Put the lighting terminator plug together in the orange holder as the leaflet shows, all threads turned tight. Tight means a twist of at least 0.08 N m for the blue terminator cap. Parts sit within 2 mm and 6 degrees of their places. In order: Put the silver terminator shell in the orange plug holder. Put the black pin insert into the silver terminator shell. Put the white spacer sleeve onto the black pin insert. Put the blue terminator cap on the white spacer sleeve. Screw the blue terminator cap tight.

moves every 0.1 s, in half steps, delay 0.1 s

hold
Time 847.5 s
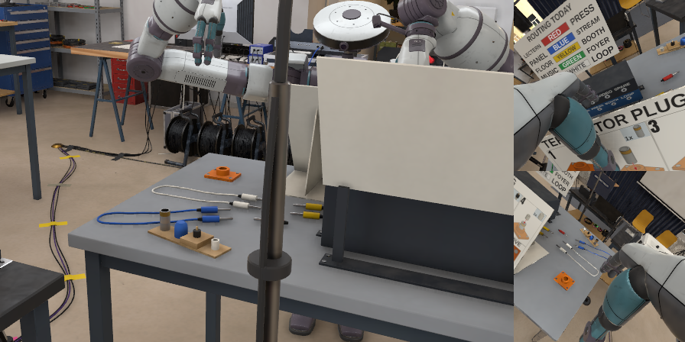C519 R471555661499600500483500402119t521486652i530630654m506630655e411572749 L585572573500600500517500598119t522514652i530370654m506370654e681571641

hold
Ri501500500m501500500
Ri503500500m502500500
Rm503500500
Ri503501500
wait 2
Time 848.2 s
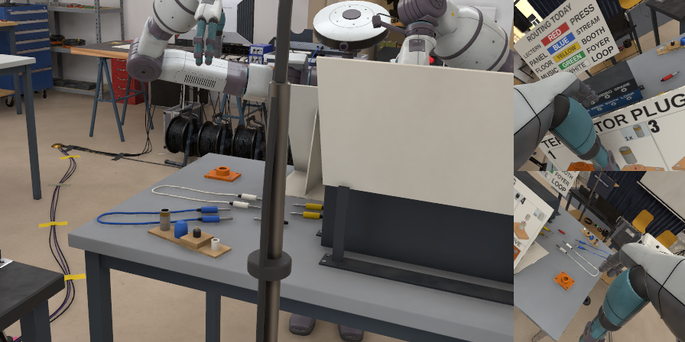C519 R471554661499600500483500402119t521486652i533630654m509630655e411572749 L585572573500600500517500598119t522514652i530370654m506370654e681571641

hold
Ri500497501 L500496500
Rt500503501i500494501m500496500 L500478500
Rt500507501i500491501m500493500 L500454500
Rt500510501i500490500m500490500 L498424501
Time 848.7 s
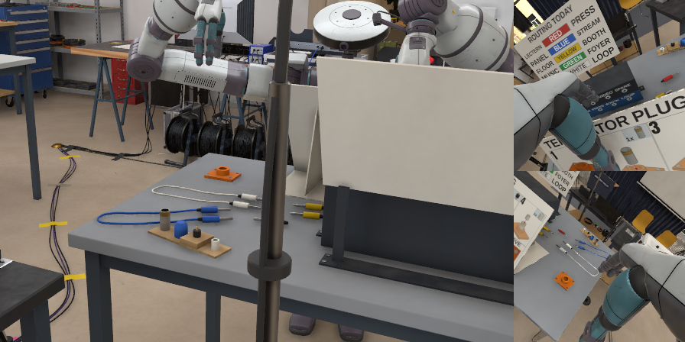C519 R471555661499600500483500402119t521488652i534625655m509628654e411572749 L585570573500600500517500598119t522514652i530370654m506370654e681571641

Rt500511501i500490500m500489500 L502406503e473444503
Rt500510500i500490500m500489500 L517398515
Rt500510500i500490500m500489500 L536408529
Rt500511500i500489500m500489500 L562432546
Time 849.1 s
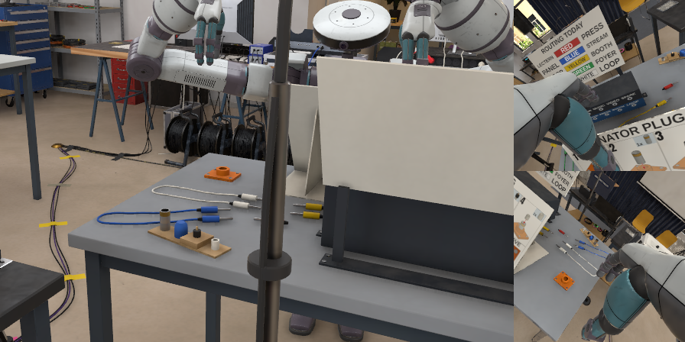C519 R470555661499600500483500402088t522503653i534610655m509613654e411572749 L587549576500600500518500598119t522514652i530370654m506370654e677559642

Rt500511500i500489500m500489500 L580458559
Rt500511500i500489500m500489500 L591476569e579504539
Rt500510500i500489500m500489500 L593488571e582506544
Rt500509500i500489500m500489500 L592494573e584514547
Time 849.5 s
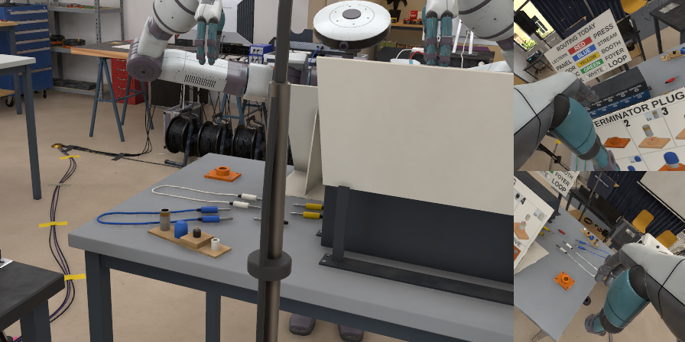C519 R471555661499600500483500402065t522514653i534598655m509601655e411572749 L602543587500600500517500598119t522514652i530370654m506370654e687559647

Rt500509500i500493500m500489500 L591500572e584518550
Rt500509500i500494500m500495500 L594504572
Rt500509500i500496500m500495500 L594506572
Rt500501499 L592510573
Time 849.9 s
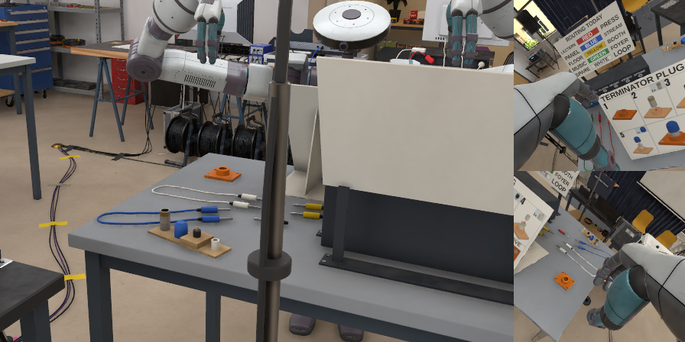C519 R471554661499600500483500402043t521525654i534588655m509590655e411572749 L620543601500600499517501598119t522514652i530370654m506370654e704562657

Rt501510497i499492498m500492498 L593512571
Rt500501500i500499500m500498500 L593514571e575524570
Rt500505500i500498500m500498500 L593516571
Rt500510499i500497500m500496499 L591518572
